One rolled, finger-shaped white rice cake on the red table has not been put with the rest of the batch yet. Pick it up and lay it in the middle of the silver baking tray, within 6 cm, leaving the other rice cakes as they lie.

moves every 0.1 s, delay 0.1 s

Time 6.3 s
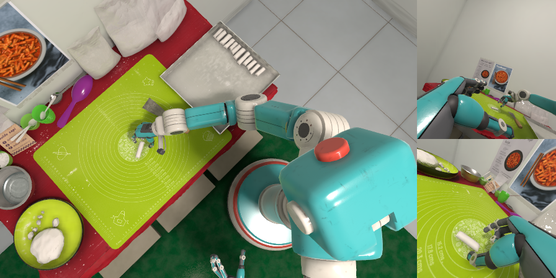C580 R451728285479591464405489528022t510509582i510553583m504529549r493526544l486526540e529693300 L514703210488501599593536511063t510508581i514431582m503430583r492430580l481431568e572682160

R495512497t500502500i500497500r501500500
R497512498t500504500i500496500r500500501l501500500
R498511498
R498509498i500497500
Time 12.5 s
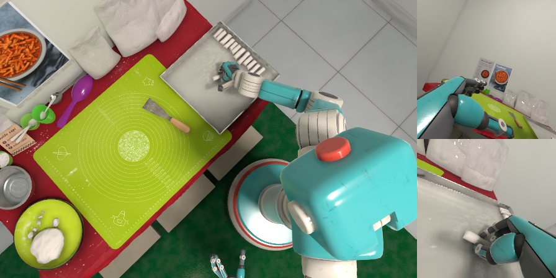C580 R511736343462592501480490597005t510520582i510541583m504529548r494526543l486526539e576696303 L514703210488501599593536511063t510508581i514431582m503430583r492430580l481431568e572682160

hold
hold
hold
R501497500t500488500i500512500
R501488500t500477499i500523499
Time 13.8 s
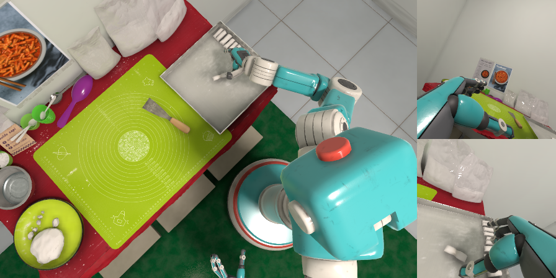C580 R516711343462592501480490597047t510492581i510569582m504529549r494526544l486526539e584688309 L514703210488501599593536511063t510508581i514431582m503430583r492430580l481431568e572682160

R502499500
hold
hold
hold
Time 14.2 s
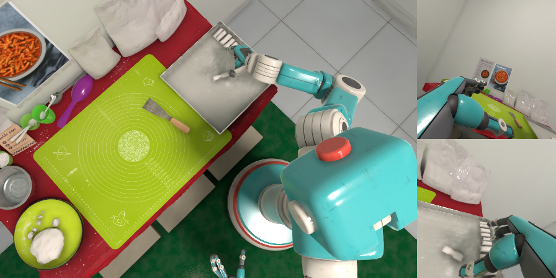C580 R517709343462592501480490597047t510492581i510569582m504529549r494526544l486526539e585687309 L514703210488501599593536511063t510508581i514431582m503430583r492430580l481431568e572682160

hold
hold
hold
hold
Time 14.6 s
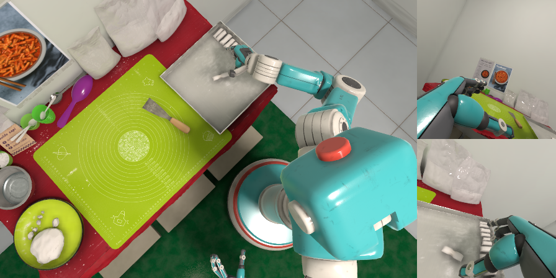C580 R517709343462592501480490597047t510492581i510569582m504529549r494526544l486526539e585687309 L514703210488501599593536511063t510508581i514431582m503430583r492430580l481431568e572682160

hold
hold
hold
hold
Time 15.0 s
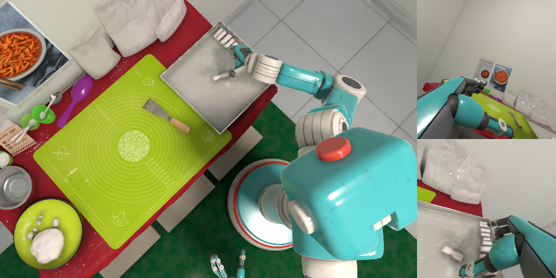C580 R517709343462592501480490597047t510492581i510569582m504529549r494526544l486526539e585687309 L514703210488501599593536511063t510508581i514431582m503430583r492430580l481431568e572682160

done
